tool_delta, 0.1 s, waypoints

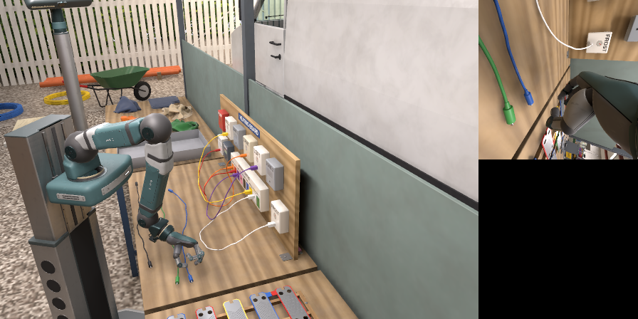R -205 898 1112, 25 71 -66, 93 0 36, 11, tips 18 29 106, 17 66 108, 7 44 74. Base. Camera 964, -2 40 92, 100 4 0

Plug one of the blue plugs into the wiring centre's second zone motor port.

R526497517500500500499t500500500i500500500m500500500 B500500500
